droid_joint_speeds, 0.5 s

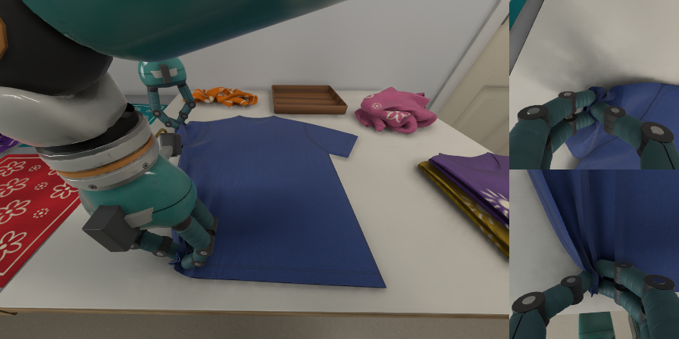R joints 87 11 -89 96 -102 79 13, 295 92 816, 0 -5 -100, 0 -100 5, 0, tips 0 -7 142, 12 9 144, -12 9 144. L joints 80 30 -69 42 -99 81 -33, 610 191 835, 1 2 -100, 50 -87 -1, 0, tips 0 5 142, 12 -7 145, -12 -6 144. Torso joints 486. Base. Head 0 42. Camera 192 0 1049, 74 0 -67, 0 -100 0

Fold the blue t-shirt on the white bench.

[0.04, 0.02, 0.04, 0.04, 0.04, 0.04, 0.01, 1.00, 0.000, 0.000, 0.000, 0.000, 0.000, 0.000, 0.000, -0.002, 0.001, 0.00, 0.00, 0.00, 0.00, 0.00, 0.00, 0.00, 1.00, 0.000, 0.000, 0.000, 0.000, 0.000, 0.000, 0.000, 0.000, 0.000, 0.000, 0.000, 0.000, 0.000, 0.00, 0.00]
